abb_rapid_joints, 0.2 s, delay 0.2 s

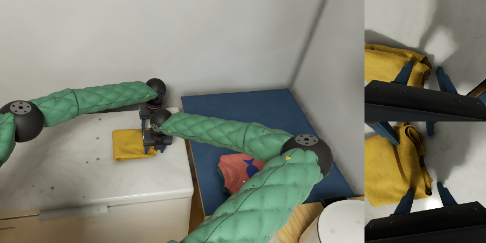R joints 85 54 -108 106 -99 57 -135, 759 -269 22, 13 19 -97, 16 -97 -17, 56. L joints 83 -13 -111 41 -76 85 63, 874 -251 22, -18 13 -97, 16 -97 -16, 56. Torso joints 754. Camera 48 -334 945, 69 -5 -73, -4 -100 3
T_ROB_R: MoveAbsJ [85.3,53.7,-108.2,105.6,-99.2,56.5,-134.8], vmax, fine, tool0;
T_ROB_R: g_MoveTo 55.7;
T_ROB_L: MoveAbsJ [83.2,-12.9,-110.6,40.7,-76.2,84.6,62.6], vmax, fine, tool0;
T_ROB_L: g_MoveTo 56.4;
Set_torso [753.6];

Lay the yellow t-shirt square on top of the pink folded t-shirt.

T_ROB_R: MoveAbsJ [85.0,53.6,-108.2,105.2,-99.2,56.3,-135.0], vmax, fine, tool0;
T_ROB_L: MoveAbsJ [82.9,-13.2,-110.6,40.0,-76.3,84.6,62.3], vmax, fine, tool0;
